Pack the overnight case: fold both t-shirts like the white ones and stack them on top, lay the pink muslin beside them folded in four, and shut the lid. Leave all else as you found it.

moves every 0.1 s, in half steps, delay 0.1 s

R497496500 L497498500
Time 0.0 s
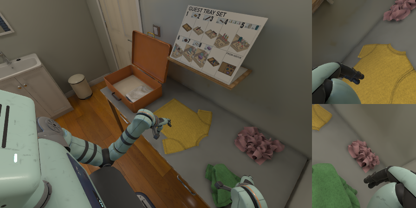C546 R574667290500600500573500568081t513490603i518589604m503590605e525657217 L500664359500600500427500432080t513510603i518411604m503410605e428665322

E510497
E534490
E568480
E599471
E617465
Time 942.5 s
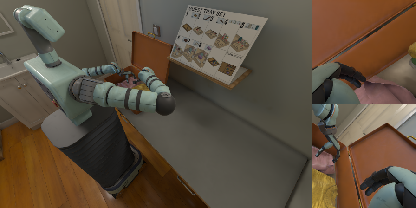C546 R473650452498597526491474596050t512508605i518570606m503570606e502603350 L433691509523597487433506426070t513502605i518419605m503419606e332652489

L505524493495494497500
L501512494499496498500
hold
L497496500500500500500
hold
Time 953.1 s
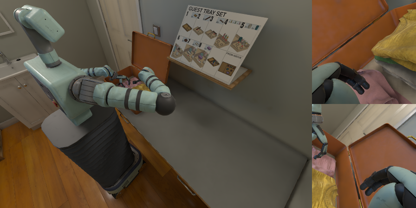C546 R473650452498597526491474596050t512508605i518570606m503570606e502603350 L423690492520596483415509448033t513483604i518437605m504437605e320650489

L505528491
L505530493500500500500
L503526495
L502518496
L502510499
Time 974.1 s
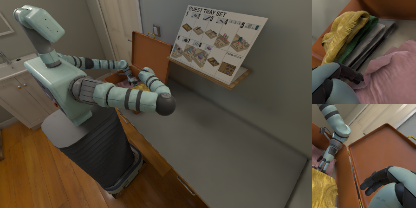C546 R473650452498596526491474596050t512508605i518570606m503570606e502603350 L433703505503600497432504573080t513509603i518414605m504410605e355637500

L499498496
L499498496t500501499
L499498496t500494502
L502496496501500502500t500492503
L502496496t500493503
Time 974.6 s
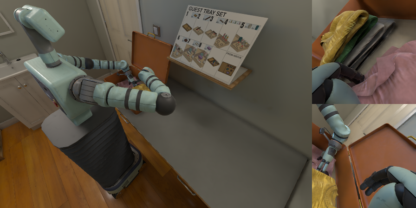C546 R473650452498597526491474596050t512508605i518570606m503570606e502603350 L434704505502600497432504573080t513516600i518412605m504410605e356637499

Lt500495502
Lt500496502
L499498498
Lt500496501
hold
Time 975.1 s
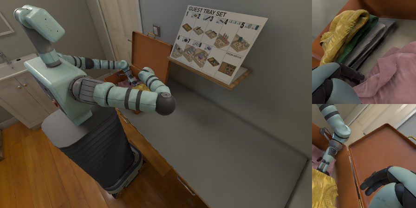C546 R473650452498597526491474596050t512508605i518570606m503570606e502603350 L434704505502600497432503573080t513512603i518412605m504410605e356636499

hold
Lt501496501
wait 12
Lt501496501
hold
Lt501495501
hold
hold
Lt501498499
hold
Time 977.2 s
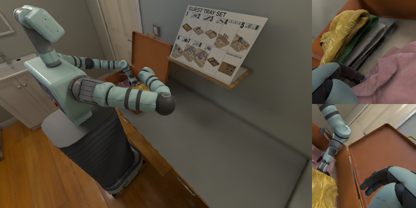C546 R473650452498597526491474596050t512508605i518570606m503570606e502603350 L434704505501600498432503573080t513507604i518412605m504410605e356636499

hold
Lt500499500
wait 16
Lt499499500
L499494498
L499486498
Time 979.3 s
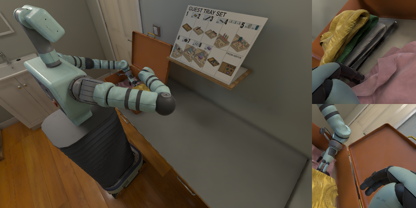C546 R473650452498597526491474596050t512508605i518570606m503570606e502603350 L434704504502600498432503573080t513507603i518412605m504410605e356636499

L497474500
L497464500t500503501e490480516
L497460497
L496462498t500503500
L497470500i500499500m500501500
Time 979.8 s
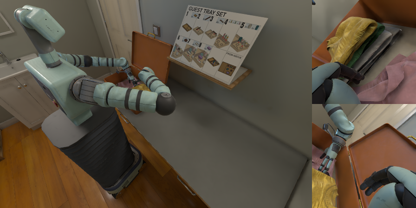C546 R473650452498597526491474596050t512508605i518570606m503570606e502603350 L434696504502600498432503573080t512510603i518412605m504410605e353633503

L499478498
L499486498t500497501i500502500m500503500
L497490500t500497501
L497492500t500495501i500504500m500505500
L496492501t500492501i500503501m500502500
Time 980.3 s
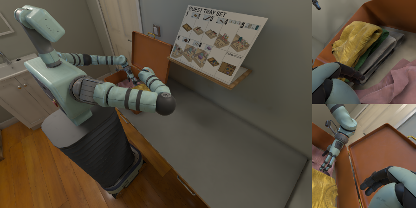C546 R473650452498597526491474596050t512508605i518570606m503570606e502603350 L434692504502600497432503573080t513508604i518414605m504413605e352631504

L496492501t500497500i500503500m500502500
L496494501t500498500i500503500m500502500
L495494504t500495501i500505501m500504501
L495494504t500497500i500503500m500505500
L494494502t500496500i500505500m500505500
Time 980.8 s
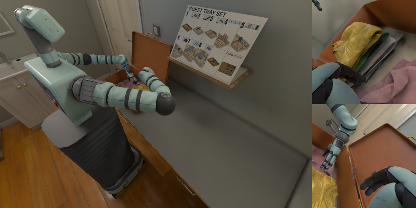C546 R473650452498597526491474596050t512508605i518570606m503570606e502603350 L433691505502600497432503573069t513501605i518420606m504418605e351630505

L494494502500500497500i500503500m500505500
L493494503t500497500i500504500m500505500
L494494505t500498500i500499500m500501500
L494494505t500496500i500502500m500501500
L494494505t500500499i500501500m500502500
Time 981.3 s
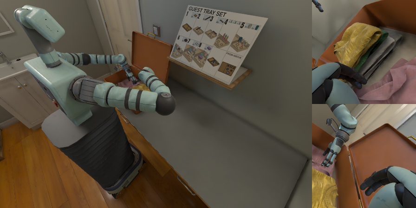C546 R473650452498597526491474596050t512508605i518570606m503570606e502603350 L432690507503600497432504573060t513497605i518424606m504424605e350630505

L492494506t500496500i500504500m500505500
L492494506t500496500i500504500m500505500
L492496506t500495500i500504500m500505500
L491496508499500498500t500496500i500504500m500505500
L489496506t500496500i500504500m500505500
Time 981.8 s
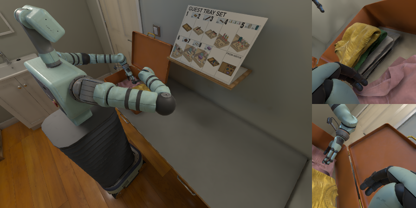C546 R473650452498597526491474596050t512508605i518570606m503570606e502603350 L431689509503600497432504573049t513492604i517429606m504430605e349629506

L489496506t500496500i500504500m500505500
L491496508t500496500i500505500m500505500
L490496510t500496500i500505500m500505500
L490496510t500496500i500505500m500505500
L489496509t500496500i500506500m500505500
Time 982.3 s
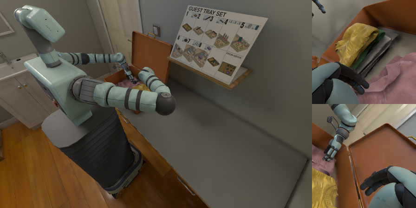C546 R473650452498597526491474596050t512508605i518570606m503570606e502603350 L428689512504600497432505573035t513486604i517437606m504438605e347629506

L491498508t500496500i500506500m500505500
L493498503t500496500i500505500
L494496502t499496500
Lt499500500
Lt500495499i500504499m500502499
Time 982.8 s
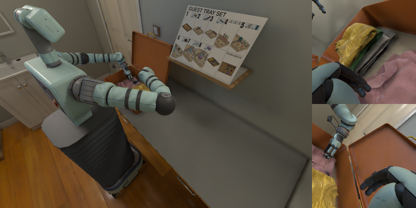C546 R473650452498597526491474596050t512508605i518570606m503570606e502603350 L427689513504600497432505573025t513481605i517443606m504443605e346629506

Lt500498500i501500500m499500500
Lt500497500i500501500m500501500
L496500495499500498500t500499500i500498500m500499500
L491504492
L487508490499502498500
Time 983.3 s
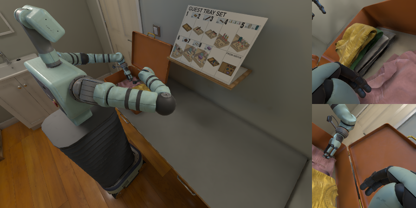C546 R473650452498597526491474596050t512508605i518570606m503570606e502603350 L426690512504600496432506573021t513478604i518444605m504443605e345630506

L484512487499504498500
L483516485499506498500
L484518487497506500500
L488520489
L492522491
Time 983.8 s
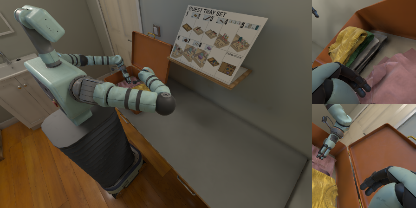C546 R473650452498597526491474596050t512508605i518570606m503570606e502603350 L423694509505600494435507576021t513477604i518443605m504443605e343632505

L494520492
L495516494
L496508495
L497502497
L499498498
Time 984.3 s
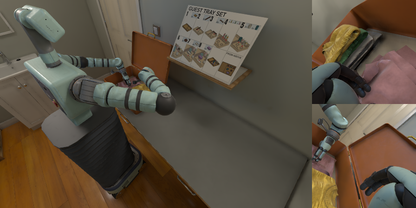C546 R473650452498597526491474596050t512508605i518570606m503570606e502603350 L422699508505600494435507576021t513477604i518443605m504443605e343635503

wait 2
L497498500
L498500501502502499500
L498500501
L497500500
L497502500
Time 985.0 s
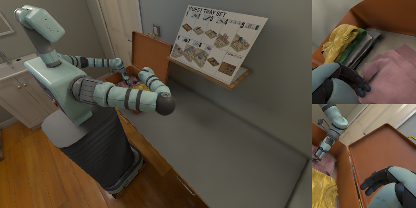C546 R473650452498597526491474596050t512508605i518570606m503570606e502603350 L422700508505600495436507576021t513477604i518443605m504443605e344635503

L499502498
L499502498
L499502498
L499502498
hold
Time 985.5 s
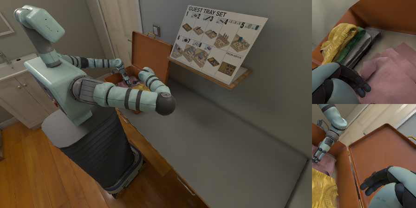C546 R473650452498597526491474596050t512508605i518570606m503570606e502603350 L422701508505600495436507576021t513477604i518443605m504443605e344636503

L499500498
L499502498
L497502500
L497502500
L499502498
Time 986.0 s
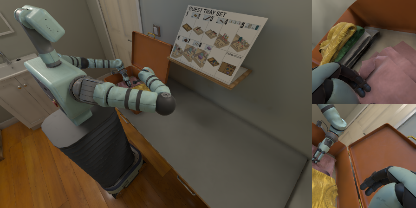C546 R473650452498597526491474596050t512508605i518570606m503570606e502603350 L422702508505600495436507576021t513477604i518443605m504443605e345636502

L499502498
hold
hold
L501500494501500502500t500504500i500497500m500497500
L504500489t500511500i500492500m500492500
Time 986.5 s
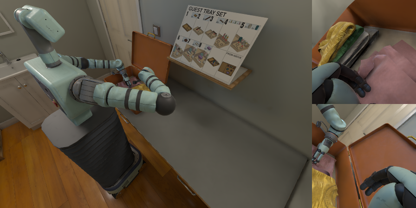C546 R473650452498597526491474596050t512508605i518570606m503570606e502603350 L422703508505600495436507576021t513477604i518443605m504443605e345637502

L506500488500500503500t500518500i500486500m500487500
L506500488t501524499i500483500m500484500
L504500489t501529497i500482500m500482500
L504502492t501531493i500483499m500482500
L504500492t501526491i500487499m500485500
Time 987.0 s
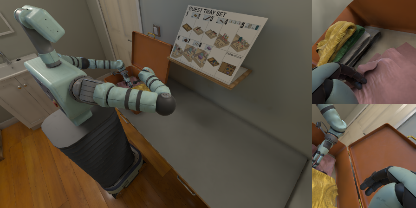C546 R473650452498596526491474596050t512508605i518570606m503570606e502603350 L424703505503600495436505576071t513505603i518421606m504422605e346637502

L505498491
L507498489t501499501
L507498489502500499500t501489506
L506496488t501487506
L506496488t499491504
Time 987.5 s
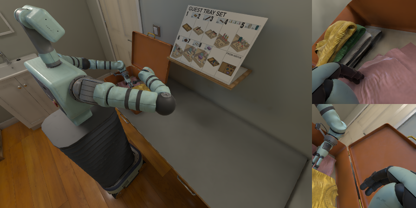C546 R473650452498597526491474596050t512508605i518570606m503570606e502603350 L426703503503600496436505576080t514516601i518411604m503410605e347638501

L505498491t498494502
L505500491501500502500t498495502e511494501
L507500489
L507498489t499494502
hold
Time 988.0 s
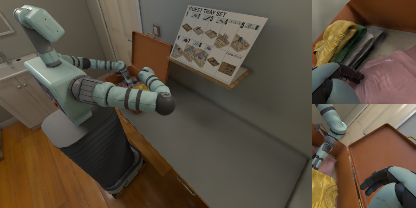C546 R473650452498597526491474596050t512508605i518570606m503570606e502603350 L428703501502600497436504576080t513512603i518411604m503410605e349637501

hold
Lt500495502
L499500498
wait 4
L499502498t501495502
L498502501
L498502504499498498500
L497502505499496498500
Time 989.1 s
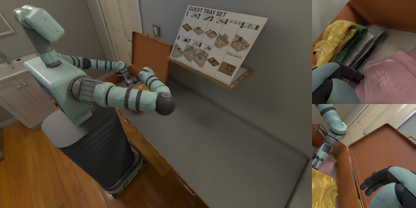C546 R473650452498596526491474596050t512508605i518570606m503570606e502603350 L428703501502600497435504576080t513511603i518411604m503410605e349637501

L495502507499496498500
L495504507499496498500t499496501
L493504508499494498500t499497501
L493504508t498499500
L495504509499496498500
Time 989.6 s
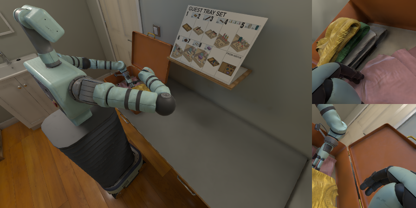C546 R473650451498596526491474596050t512508605i518570606m503570606e502603350 L428703502503600497432504573080t514507604i518411604m503410605e348637501

L495506509499496498500t498502499
L493506511499496498500t497503499
L493504511499494498500t496505499
L493504511t496506498
L493504511499496498500t497505498
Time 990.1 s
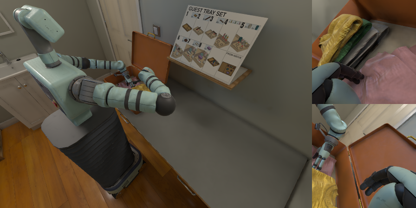C546 R473650451498596526491474596050t512508605i518570606m503570606e502603350 L428703504502600498429503570080t514507604i518411604m503410605e347636502

L493504508499496498500t498504498
L494502505
Lm500501500
Lt500501500
Lt501501500
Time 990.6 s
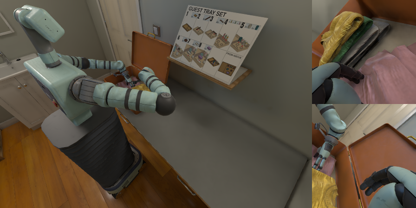C546 R473650452498596526491474596050t512508605i518570606m503570606e502603350 L427704505503600498427504569080t511512602i518411604m504409605e347637502

hold
Lt501500500m500501501
Lt502499500
Lm500502501
hold
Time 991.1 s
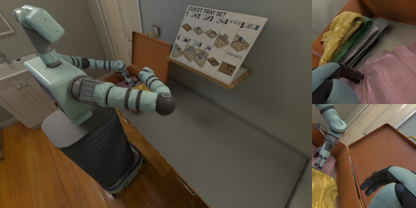C546 R473650452498597526491474596050t512508605i518570606m503570606e502603350 L427704505503600498427504569080t511512602i518411604m504409605e347636502

Lt502498501
Lt503498501m499503500
hold
L497500500t503497501
L497490500
L497476500t503496501
L497460500t501498501m500499500
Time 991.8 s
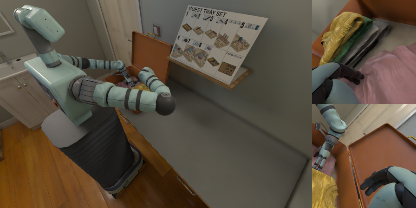C546 R473650452498597526491474596050t512508605i518570606m503570606e502603350 L427703505503600497428504569080t513511603i518411604m503412605e346636502

L497448500499498498500t499501500
L496444501499494498500
L491446505499488498500
L486448511496486498500
L483450517496484498500
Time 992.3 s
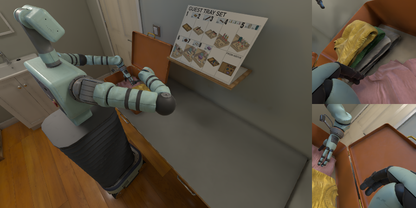C546 R473650452498597526491474596050t512508605i518570606m503570606e502603350 L427690506504600497424505565080t513510603i518411604m503411605e341630506

L478450520497482497500
L475452523497482497500
L475456523496482495500
L475458523496482495500
L474460521498480494500e461474506
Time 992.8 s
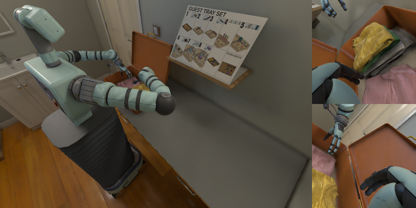C546 R473650452498597526491474596050t512508605i518570606m503570606e502603350 L421678512508600495415509551080t513510603i518411604m503411605e330624509

L474462521497478493500
L475464523497476493500
L473468524497476493500
L470470524497476493500
L470472527498476491500
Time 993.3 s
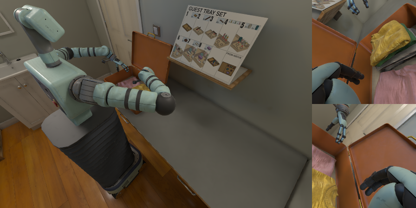C546 R473650452498597526491474596050t512508605i518570606m503570606e502603350 L414667519516599495406517530080t513510603i518411604m503411605e316617509

L475478520498482494500
L483484514499488496500
L492492506500492497500
L496496501
hold
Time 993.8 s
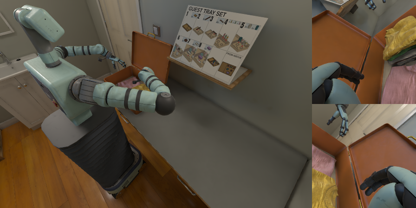C546 R473650452498597526491474596050t512508605i518570606m503570606e502603350 L409663524521598496404521516080t513510603i518411604m503411605e310614508

hold
hold
hold
L500498497
hold
L500498497
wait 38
E500499
E500486
E500458
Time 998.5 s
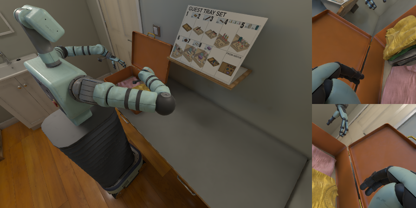C546 R473650452498597526491474596050t512508605i518570606m503570606e502603350 L409663524521598496404521517080t513510603i518411604m503411605e310614508

E500426
E500404
E500401
E500419
hold
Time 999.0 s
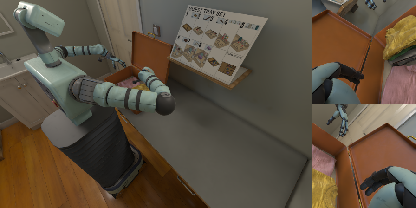C546 R473650452498597526491474596050t512508605i518570606m503570606e502603350 L409663524521598496404521517080t513510603i518411604m503411605e310614508

hold
hold
hold
hold
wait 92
R499494498 L499494498
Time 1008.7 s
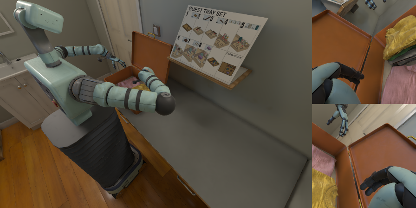C546 R473650452498597526491474596050t512508605i518570606m503570606e502603350 L409663524521598496404521517080t513510603i518411604m503411605e310614508

R497482497e500488500 L497482497e502498496
R497468497e496476498 L497466497e501490492
R497454497e495466497 L497454497e504478489
R497446497e496460498 L499446498e505472491
R499446498e497460500 L500446497e505470493
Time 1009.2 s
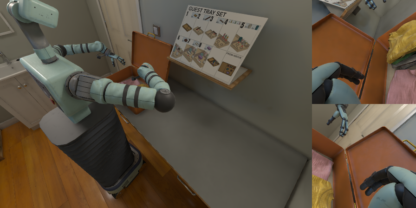C546 R473642452498596526491474596050t512508605i518570606m503570606e502598349 L409655524521598496404521517080t513511603i518411604m503411605e310612506

R500456500e497464500 L499456498e505470493
R500460500e497466500 L500460500e505470493
R500460500e496464498 L500460500e505470493
R499460498e496464498 L499460498e505470493
R497460497e496466498 L499460496e505470493
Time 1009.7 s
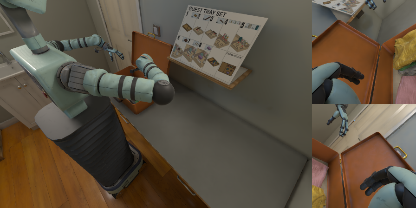C546 R473629452498597526491474596050t512508605i518571606m503570606e500585349 L409642524521598496404521517080t513511603i518411604m503411605e311601504

R499468498e497472500 L497468497e505474493
R499484498 L499484498e506490495
hold
hold
hold
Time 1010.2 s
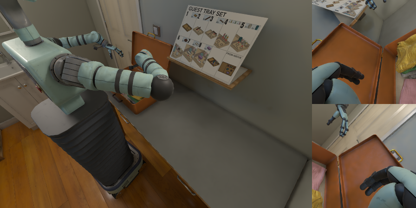C546 R473626452498597526491474596050t512508605i518571606m503570606e500582349 L409639524521598496404521517080t513511603i518411604m503411605e312598503

hold
hold
hold
hold
hold
hold
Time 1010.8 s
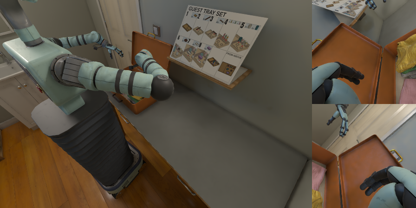C546 R473625452498597526491474596050t512508605i518571606m503570606e500582349 L409638524521598496404521517080t513511603i518411604m503411605e311598503

hold
hold
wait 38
R502498490500502500500 L501492494499496498500t500499500i500501500m501501500
R507500484500504500500 L504484492499492496500t499496501i500503501m501503500
R511502476500506500500 L507476489501490492500i500503501
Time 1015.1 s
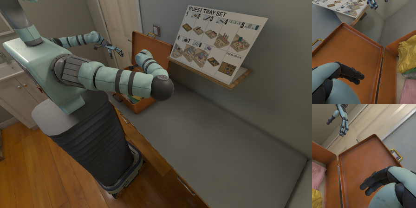C546 R473625451498597526492474596050t512508605i518571606m503570606e500581348 L410638523522598496404522514080t513510603i518412605m503411605e311598503

R512504470500508500500 L510472487501486489500t500495501i500505501m500502500
R513504469500508500500 L513470487500484490500t500496501i500502501
R512504470500508500500 L517468489500484490500t500492501i500504501m500502500
R513506471500508500500 L520468489501486489500t500497500i500503500m500505500
R513506471500508500500 L520470489501486489500t500496500m500505500
